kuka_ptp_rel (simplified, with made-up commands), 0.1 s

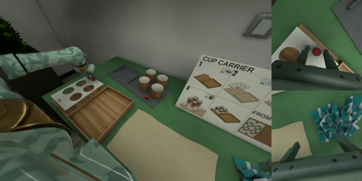R joints 86 67 -60 132 146 -134 114, 380 -283 176, 0 0 -100, 0 -100 0, 110. L joints 97 96 -95 99 102 -78 57, 425 599 76, 25 14 -96, 49 -87 0, 44. Torso joints 250. Base. Head 34 46. Camera 170 46 485, 57 39 -72, 56 -83 0

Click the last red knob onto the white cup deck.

L: PTP_REL {A1 0.34, A2 0.71, A3 0.95, A4 1.07, A5 0.47, A6 -1.44, A7 0.72}
L: GRIP(50.0)
